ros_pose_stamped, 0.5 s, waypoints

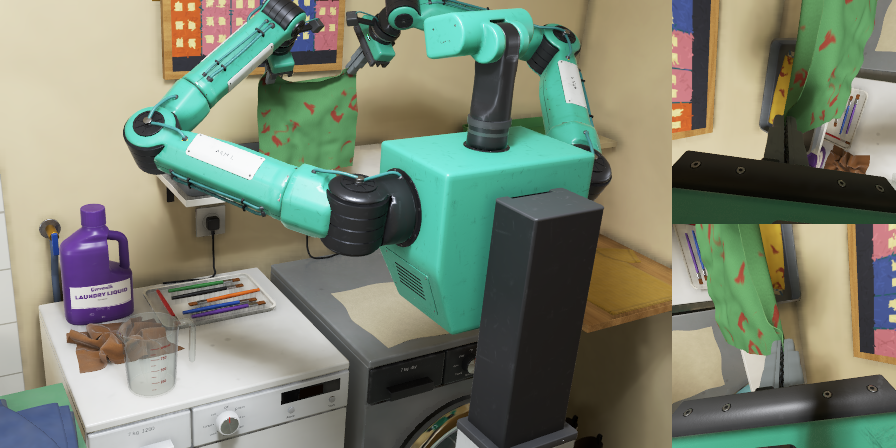R 627 -54 623, 65 18 -74, 75 0 66, 2. L 628 157 613, 66 -18 -73, -74 1 -68, 2. Base. Camera -997 898 991, 80 -46 -38, -48 -88 5
right_pose: {position: {x: 0.6273, y: -0.0544, z: 0.6229}, orientation: {x: 0.636, y: 0.682, z: 0.308, w: 0.190}}
right_gripper: {position: 0.0020}
left_pose: {position: {x: 0.6278, y: 0.1565, z: 0.6134}, orientation: {x: -0.632, y: 0.681, z: -0.312, w: 0.198}}
left_gripper: {position: 0.0019}
base: {forward: 0.0000, left: 0.0000, turn_left: 0.000}

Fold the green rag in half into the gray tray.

right_pose: {position: {x: 0.6536, y: -0.0042, z: 0.6269}, orientation: {x: 0.631, y: 0.682, z: 0.313, w: 0.196}}
right_gripper: {position: 0.0041}
left_pose: {position: {x: 0.6550, y: 0.2065, z: 0.6148}, orientation: {x: -0.629, y: 0.680, z: -0.317, w: 0.203}}
left_gripper: {position: 0.0000}
